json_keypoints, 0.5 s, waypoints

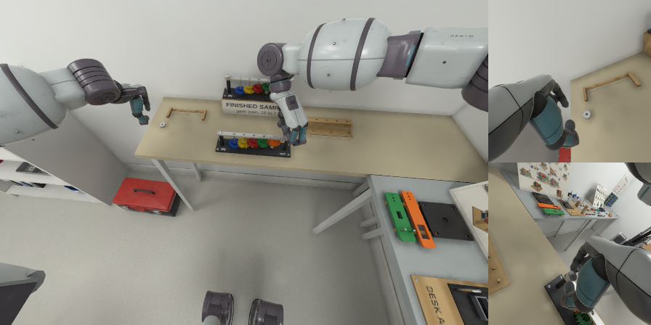R 647 -79 80, 0 0 -100, -84 -54 0, 16, tips 24 32 134, 26 84 135, 8 54 93. L 674 460 83, 2 1 -100, -94 -34 -2, 19, tips 24 -31 133, 25 -86 135, 9 -54 93. Base. Camera 205 11 576, 53 8 -84, 15 -99 0
{"right": {"points": [647.4, -79.1, 200.0, 662.3, -69.1, 79.9, 631.5, -88.7, 80.0], "thumb": [24.0, 32.2, 133.5], "index": [25.6, 83.8, 134.7], "middle": [8.4, 54.4, 92.6]}, "left": {"points": [671.9, 459.3, 203.0, 655.9, 453.5, 82.7, 692.6, 467.0, 83.5], "thumb": [24.0, -30.5, 133.1], "index": [25.4, -85.7, 134.9], "middle": [8.9, -54.4, 92.8]}, "base": [0.0, 0.0, 0.000]}

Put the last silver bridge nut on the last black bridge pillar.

{"right": {"points": [647.5, -79.2, 200.0, 662.6, -69.0, 79.9, 631.3, -88.9, 80.0], "thumb": [24.0, 31.7, 133.1], "index": [25.6, 84.0, 134.8], "middle": [8.4, 54.5, 92.8]}, "left": {"points": [693.4, 438.1, 118.5, 680.1, 432.2, -2.2, 714.7, 450.2, -0.6], "thumb": [24.0, -30.6, 133.1], "index": [25.3, -86.3, 134.9], "middle": [8.9, -54.4, 92.9]}, "base": [0.1, -0.2, 0.000]}
